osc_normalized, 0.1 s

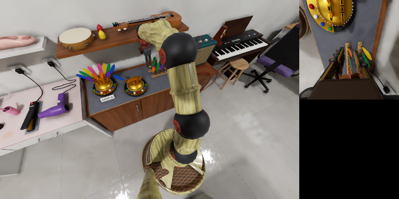R 730 -21 234, 17 -15 -97, 98 11 16, 30. Base. Camera 43 172 809, 49 -15 -86, -29 -96 0

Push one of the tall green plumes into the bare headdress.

[0.030, -0.137, 0.001, 0.054, -0.008, 0.008, 0.55, 0.000, 0.000, 0.000]
